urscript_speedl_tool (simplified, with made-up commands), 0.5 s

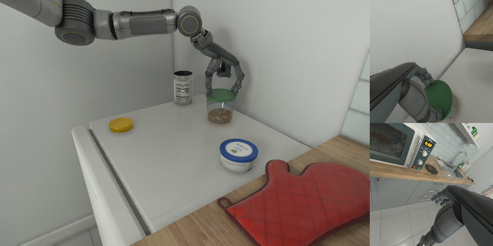R -78 149 -465, 0 100 0, 98 0 -22, 114, tips 18 -13 147, 25 124 148, 5 125 149, -15 125 145, -33 123 122. L 129 274 759, 1 100 1, -97 1 -23, 71, tips 16 -11 147, 28 -100 149, 7 -100 148, -12 -48 78, -26 -46 70. Camera 391, 0 47 88, 100 1 0

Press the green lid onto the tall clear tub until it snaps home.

right: speedl(in_tool([-0.001, 0.000, 0.000, 0.00, 0.00, 0.00]), a=5)
right: rq_move(0)
right: set_thumb([0.000, 0.000, 0.000])
right: set_index([0.000, 0.000, 0.000])
right: set_middle([0.000, 0.000, 0.000])
right: set_ring([0.000, 0.000, 0.000])
right: set_little([0.000, 0.000, 0.000])
left: speedl(in_tool([0.000, 0.001, 0.011, -0.03, -0.01, -0.01]), a=5)
left: rq_move(86)
left: set_thumb([0.005, 0.000, 0.002])
left: set_index([0.000, 0.000, 0.000])
left: set_middle([0.002, -0.002, 0.001])
left: set_ring([0.000, 0.000, 0.000])
left: set_little([0.000, 0.000, 0.000])
